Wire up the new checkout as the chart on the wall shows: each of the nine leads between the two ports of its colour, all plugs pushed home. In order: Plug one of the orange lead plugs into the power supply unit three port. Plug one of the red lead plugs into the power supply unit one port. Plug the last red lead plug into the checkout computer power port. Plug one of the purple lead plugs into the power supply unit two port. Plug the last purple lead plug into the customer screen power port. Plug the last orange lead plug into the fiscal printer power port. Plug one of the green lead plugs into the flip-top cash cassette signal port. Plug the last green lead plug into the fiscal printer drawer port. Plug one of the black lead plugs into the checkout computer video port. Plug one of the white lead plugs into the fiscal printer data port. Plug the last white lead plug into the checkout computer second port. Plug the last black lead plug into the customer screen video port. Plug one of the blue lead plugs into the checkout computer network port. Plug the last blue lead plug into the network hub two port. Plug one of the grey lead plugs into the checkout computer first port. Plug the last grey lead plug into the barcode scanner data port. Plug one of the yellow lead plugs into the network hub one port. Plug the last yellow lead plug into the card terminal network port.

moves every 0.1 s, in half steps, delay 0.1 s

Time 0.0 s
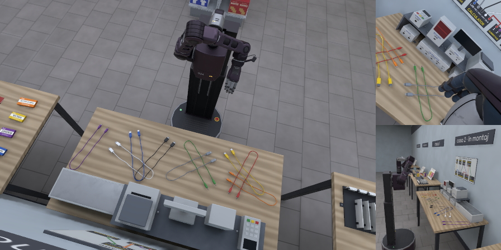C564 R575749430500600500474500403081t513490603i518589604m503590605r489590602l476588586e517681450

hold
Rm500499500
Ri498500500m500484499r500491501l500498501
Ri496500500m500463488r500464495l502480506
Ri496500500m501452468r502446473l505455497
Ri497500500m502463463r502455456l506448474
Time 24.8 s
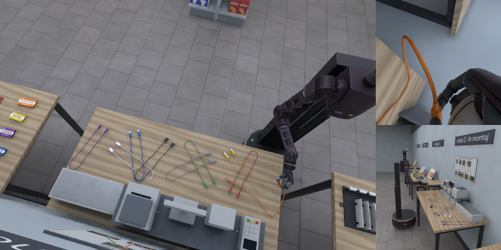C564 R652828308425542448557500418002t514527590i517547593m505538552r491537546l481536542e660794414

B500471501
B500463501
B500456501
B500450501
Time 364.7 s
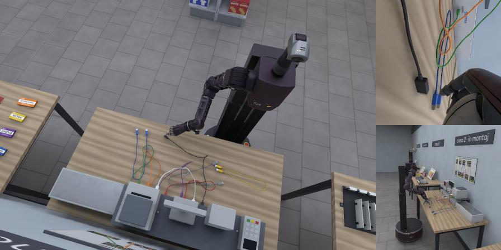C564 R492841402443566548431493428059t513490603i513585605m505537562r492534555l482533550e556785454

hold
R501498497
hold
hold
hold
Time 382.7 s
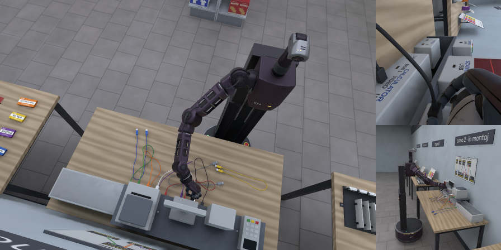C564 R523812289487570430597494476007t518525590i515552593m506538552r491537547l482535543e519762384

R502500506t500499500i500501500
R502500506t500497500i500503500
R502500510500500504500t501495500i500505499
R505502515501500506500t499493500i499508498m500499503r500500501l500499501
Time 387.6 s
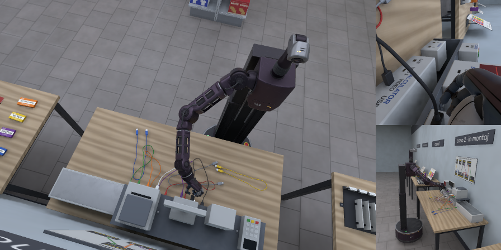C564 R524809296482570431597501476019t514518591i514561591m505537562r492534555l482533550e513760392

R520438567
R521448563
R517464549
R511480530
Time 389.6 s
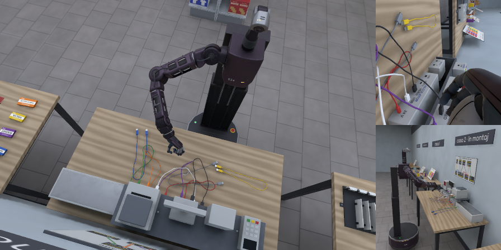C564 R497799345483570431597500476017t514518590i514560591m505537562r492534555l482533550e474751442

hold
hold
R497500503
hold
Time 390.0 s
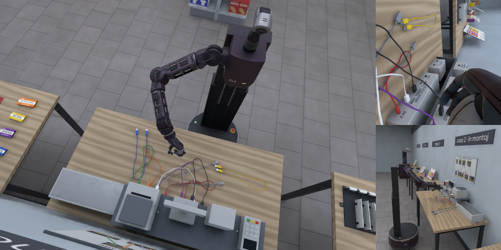C564 R498799344483570431597500476017t514518590i514560591m505537562r492534555l482533550e475751441

hold
hold
hold
hold
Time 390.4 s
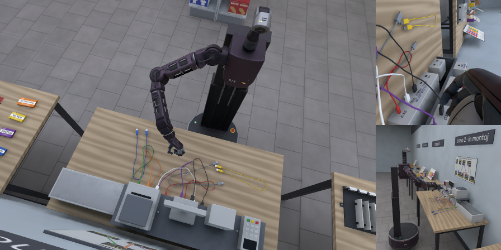C564 R498799344483570431597500476017t514518590i514560591m505537562r492534555l482533550e475751441

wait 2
Re509520505
Re517536510
Re522546510
Re525548509
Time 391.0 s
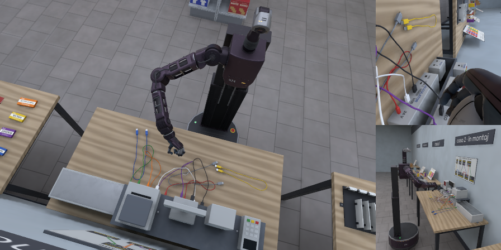C564 R498799344483570431597500476017t514518590i514560591m505537562r492534555l482533550e477756443

Re531550506
Re535550505
Re539550500
R496502506500504496500e535546506
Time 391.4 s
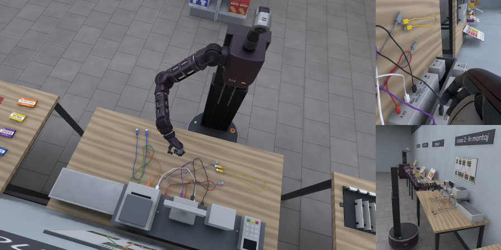C564 R498799344483570431597500476017t514518590i514560591m505537562r492534555l482533550e484767443

R476510521500514485500e520528526
R459518537501524473500e508516544
R448522546502534464500
R449522548504538459500
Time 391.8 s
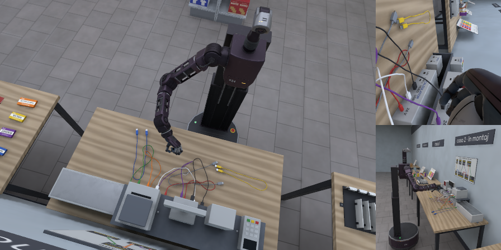C564 R492802349484573433593488465017t514518590i514560591m505537562r492534555l482533550e487771451

R452522545503542457500
R454520540505544456500
R456520539506546458500
R459518535507546460500
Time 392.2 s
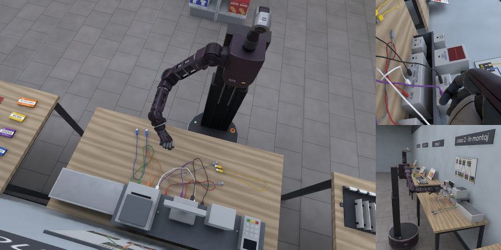C564 R482806358489579440572464440017t514518590i514560591m505537562r492534555l482533550e489773460

R460518535507548460500
R462516534508548462500
R462516534508548464500
R462516534509550466500
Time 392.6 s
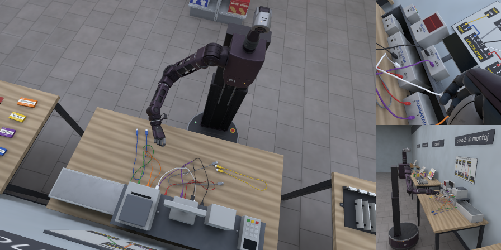C564 R474810365493584447537453420017t514518590i514560591m505537562r492534555l482533550e491773468

R463516531509552466500
R463516531510552467500
R465516530511552469500
R467516530511552469500
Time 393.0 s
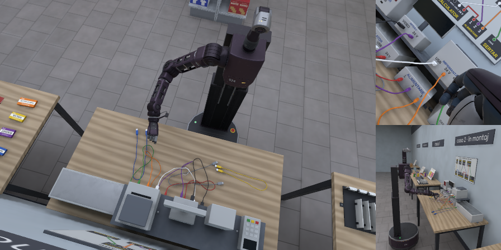C564 R466814372496589455495455411017t514518590i514560591m505537562r492534555l482533550e490770473

R465514530511556471500
R464516533512558473500
R462518534513558475500
R460518535514558477500
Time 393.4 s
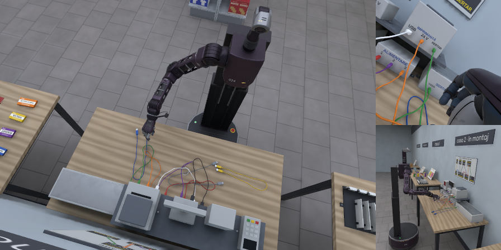C564 R459817379498593463455466418017t514518590i514560591m505537562r492534555l482533550e502781473

R460518533515558478500
R460520535515558478500
R459522535515558480500
R458524538514560483500
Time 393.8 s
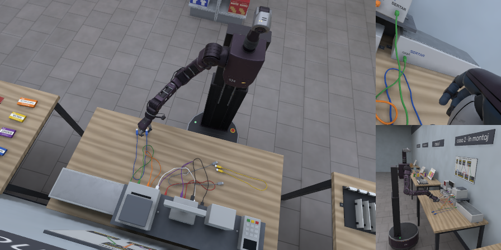C564 R449822387500596473419484444017t514518590i514560591m505537562r492534555l482533550e510787465

R456526539515560485500
R454530540516558487500
R450536541514554487500
R454542540511546491500
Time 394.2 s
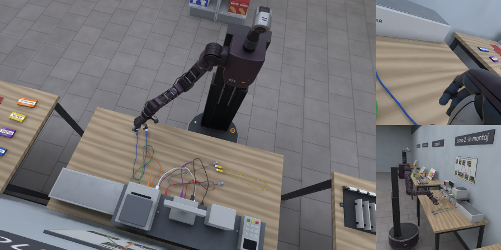C564 R440827395500598481403496475017t514518590i514560591m505537562r492534555l482533550e512789455

R461542536508532494500
R473536527506518498500
R487520514
hold
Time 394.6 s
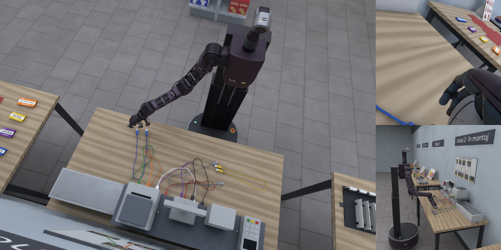C564 R433834401501599485400500494017t514518590i514560591m505537562r492534555l482533550e510788451

hold
hold
hold
R502524495500498500500
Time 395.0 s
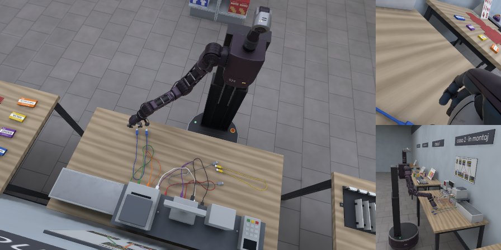C564 R433835402501599486400500494017t514518590i514560591m505537562r492534555l482533550e510788451

R500550489500494500500
R501568487500492500500
R501568487500494500500
R502560490501496502500
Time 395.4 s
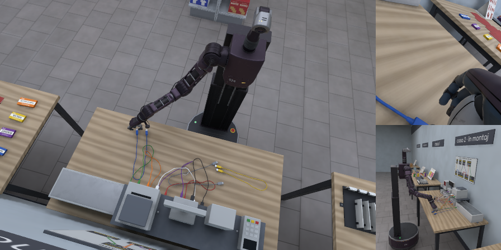C564 R433845400502599486400500491017t514518590i514560591m505537562r492534555l482533550e509787447

R503546492
R503526497500498500500
hold
hold
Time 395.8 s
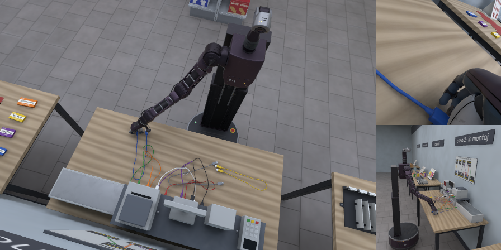C564 R433853398502599486401500489017t514518590i514560591m505537562r492534555l482533550e507786444

R502498499
hold
Rt501504500i501495500
hold
hold
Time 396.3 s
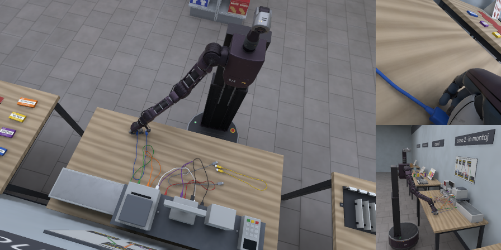C564 R433853398502599486401500489013t514521590i515557591m505537562r492534555l482533550e507786444

Rt500502500i500495500
Rt500502500i500495500
Rt499498500i500495500
Rt499497500i500495500
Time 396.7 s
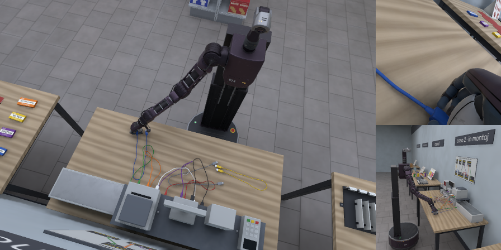C564 R433853398502599486401500489008t515523591i515552592m506537562r492534555l482533550e507786444

Ri501495500
Rt500498500i501495500
Ri500495500
Ri500495500
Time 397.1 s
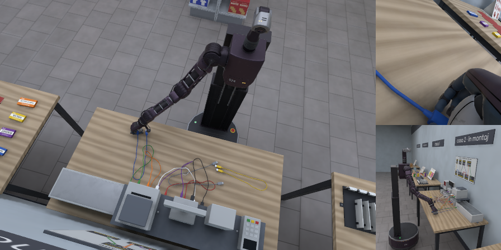C564 R433853398502599486401500489009t514520591i516546592m506537562r492534555l482533550e507786444

Rt500502500i500499499
Rt501505499i501498498m500500499r500500499l500500499
Rt501508498i501496496m500500497r500500497l500500498
Ri501494496l501500498
Rt500506498i501492496m500500497l501500498
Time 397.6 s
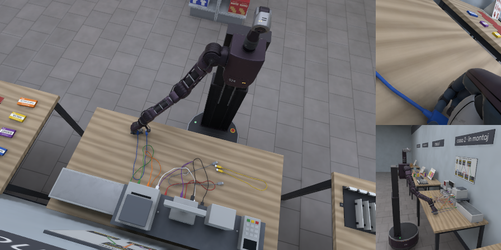C564 R433853398502599486401500489006t515523591i516547592m506537560r492534554l482533548e507786444

R501500502505492502500m500500497r500500498l501501498
R501500502515478504500r500500498
R500500504525462507500m500500497r500500498l500500498
R499500507533450510500
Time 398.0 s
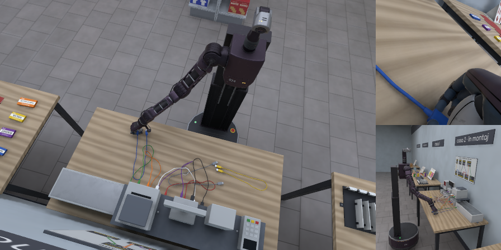C564 R433853399501600493402499479005t515524591i515547592m506537557r492534551l483534546e505785445

R499500507537442515500t499505497m500500497r500500498l500500498
R499500507537438521500
R499500507537434525500
R499502507537434530500m500501498r500501498l500501499
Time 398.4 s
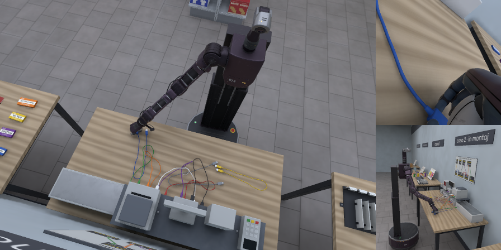C564 R431853401487598516418499442005t515524591i515547593m506537554r492534549l482533544e501783449

R497502508534438533500
R499502507529444537500
R500502504520458531500
R501502502510476518500r499501499l500501499
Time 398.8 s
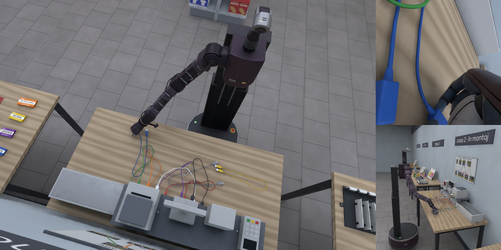C564 R430853402457587525448499414006t515524591i515547593m506538552r492535548l482534543e501783454

hold
hold
hold
R499504503507494512500t499502499i501495498
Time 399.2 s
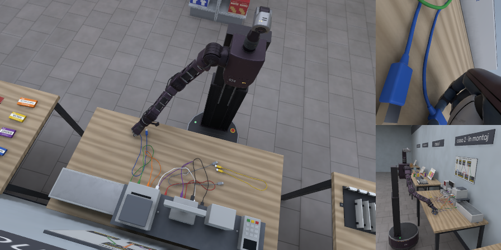C564 R429853402451584524454499411006t515524591i515547593m506538552r491535547l482535543e501783455

R500504504513490525500t500501500i500499500
R502504504515492529500t500498500i500502500
R503502501513496525500t500497500i500503500
R503502501507500517500
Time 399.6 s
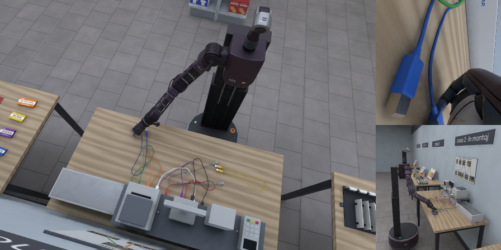C564 R429853403437572528460501409008t515523591i515549593m506538552r491535547l482535543e506786452

R502502499
Rt500499500
hold
hold
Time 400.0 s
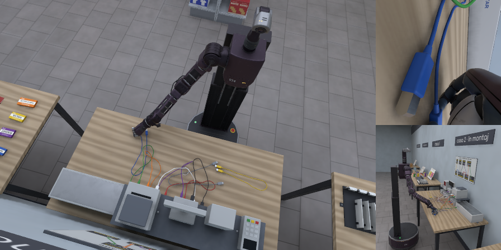C564 R429853403435570529459500409010t515522591i515550592m506538552r491535547l482535543e508787451

Rt500505500i500495500m500499510r500498508l500497508
hold
Rt500504500i500497500
Rt501509495i502491494m499500502l501500501
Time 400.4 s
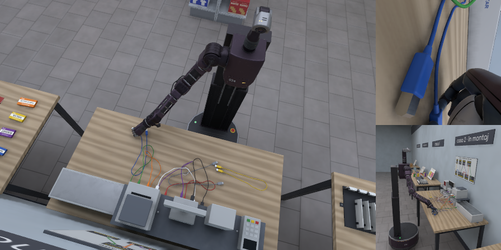C564 R428853403434570529459500409007t514523592i515548593m506536561r491533554l482532549e508787451

Rt502519489i504484487m500500498r500501498l501501498
Rt504525484i506478481r500500497
Ri505479483m500500497l501500498
Rt504526483i506477482m500500497r500500498l501500498
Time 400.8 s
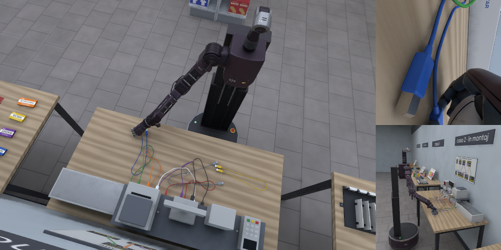C564 R428853403435570529459500409005t514524591i515548592m506537560r491534553l482533548e508787451

R503484501500500500500r500500498
R503454503m500500497r500500498l500500498
R505422507500496504500t504523484i506478483r500500498l500500498
R508400509501488508500t503520487i504481486m500500497r500500498
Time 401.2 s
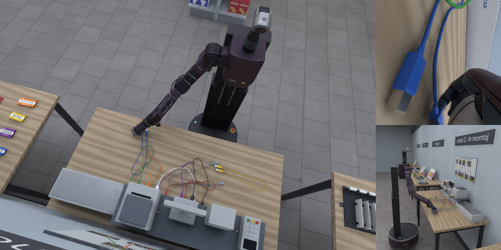C564 R429847403434569530459501409005t514525592i515548592m506537557r492534551l482533546e506786459

R513392510504480509500t503522485i505479484r500501498l500500498
R512388508505476511500t503524483i506478482m500500498r500501498l500501498
R511388506504474514500t503525482i505477481m500501498
R511390506503474516500r500501499
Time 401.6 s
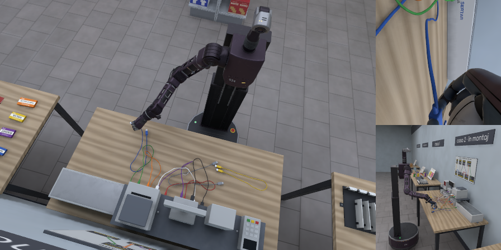C564 R431826405426564521472500404004t515525592i515548592m506537554r492534548l482533544e500779476

R513392505503470518500l500501499
R515390504502468519500r500501499
R515390504502468519500
R513392505500468520500
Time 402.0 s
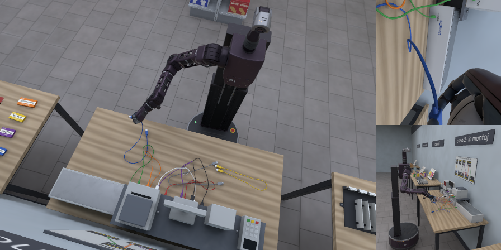C564 R433804406416554506493500400005t515525592i516548592m506538553r492535547l482535543e494766489

R513394505500466520500
R515394504498464520500
R514394503496466521500
R514396503495466519500e496432541
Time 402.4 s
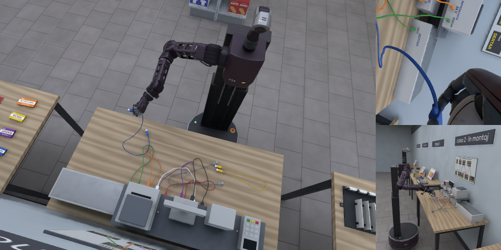C564 R436783406411543485517500401005t515525592i516548592m506538553r492535547l482535542e490750499

R512400503495468519500e501438537
R511408504495470518500e505450531
R510414502494472516500e511470526
R508418503493474514500e515488520
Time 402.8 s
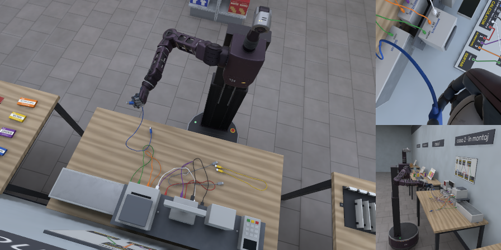C564 R438763407412531464538500407005t515525592i516548592m506538553r492535547l482535542e491740506

R508418503493476514500t503523483i505478482r500501500e512496512
R510416502492478512500t503525482i505477481e508498509
R512406502492476512500e505508502
R513396501492474512500t503525481e501534487
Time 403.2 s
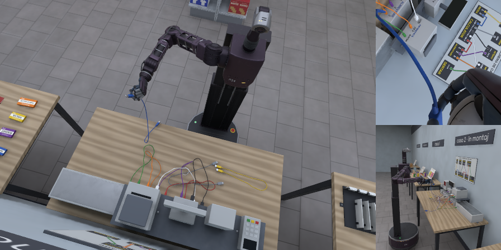C564 R439746407417522449552500415005t515525592i516548592m506538553r492536547l482535542e493740508

R517392499492472512500e493554468
R517396499491476510500e482554453
R513410499492482508500e477538451
R508434499496490506500e479516466
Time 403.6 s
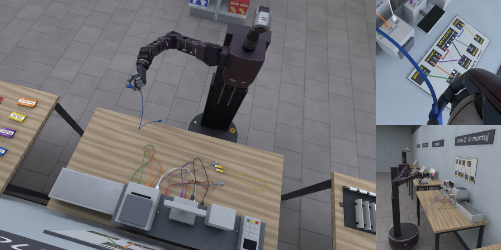C564 R442725408425512435566500425005t515526592i516548593m506538553r492536547l482535542e490749501

R506464499
R504488498t503522484i505479484l500501500
Rt502517488i504482488m500501499r499501499l500501499
Rt501513492i503487492
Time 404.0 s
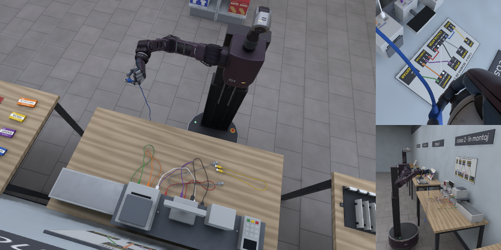C564 R443719408427510432568500427005t515526592i515548593m506538553r492536547l482535542e489749499

Rt501512492
hold
R503500497500498500500
R504500494
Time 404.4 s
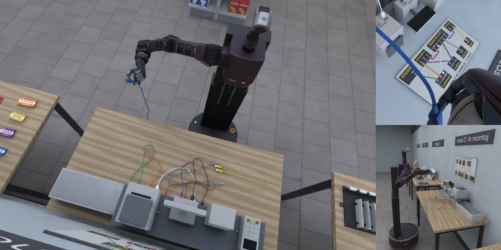C564 R443719408427510432568500427006t515525592i515548592m506539552r491537546l481536542e489749499

hold
hold
hold
hold
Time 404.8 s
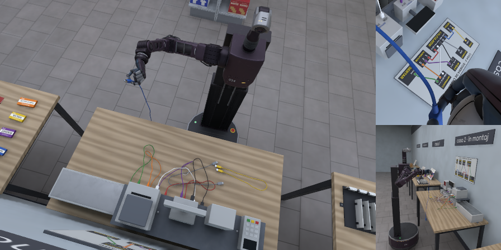C564 R443719407428510432569500427006t515525591i515548592m506539552r491537546l481536542e488749498

hold
R501500497
hold
hold
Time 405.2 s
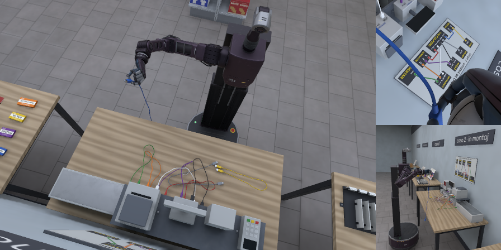C564 R443719407428510432569500427006t515525591i515548592m506539552r491537546l481536542e488749498

hold
hold
hold
hold
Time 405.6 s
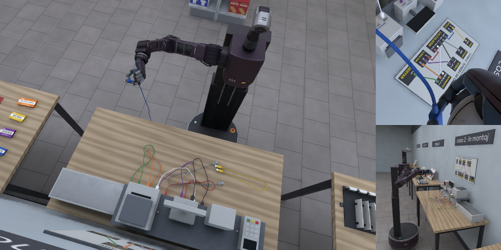C564 R443719407428510432569500427006t515525591i515548592m506539552r491537546l481536542e488749498

hold
hold
hold
hold
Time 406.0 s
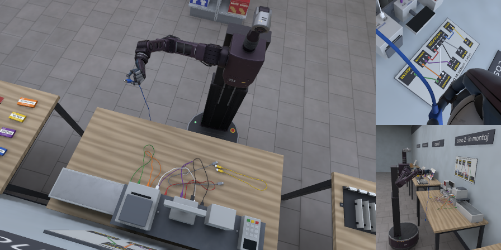C564 R443719407428510432569500427006t515525591i515548592m506539552r491537546l481536542e488749498

hold
hold
Rt500513492i503488493m500499501r500499501l500500501
hold
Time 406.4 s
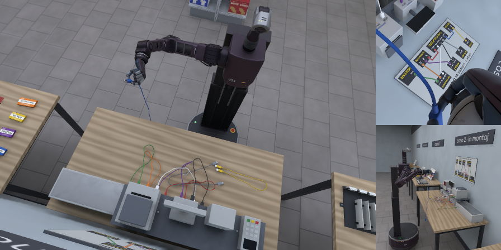C564 R443719407428510432569500427006t515525591i515548592m506539552r491537546l481536542e488749498

hold
hold
hold
hold
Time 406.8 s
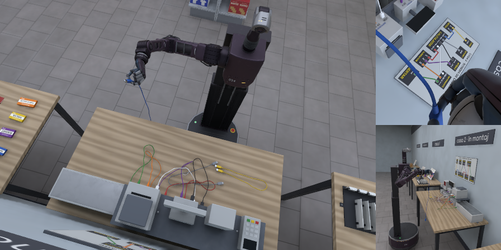C564 R443719407428510432569500427005t514525591i515548592m506538553r491536547l481536543e488749498

hold
R504474509500504500500
R503448523498506501500
R505430526498508501500e484486489
